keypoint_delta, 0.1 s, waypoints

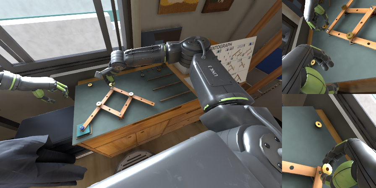R -187 420 419, 0 100 0, -78 0 62, 18, tips 14 30 124, 24 63 125, 7 65 125, -10 43 56, -22 42 51. L -395 366 269, 0 100 0, -75 0 -66, 36, tips 14 -22 124, 23 -73 126, 6 -72 125, -10 -40 66, -21 -39 60. Base. Head -21 51. Camera 499, 0 78 63, 100 0 0

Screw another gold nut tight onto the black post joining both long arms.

R500508498489500511511500494t502515496i499492498m500493498r500500500l500500500 L500500501t500500500i500500500m500500500r500500500l500500500 B500500500 E501500
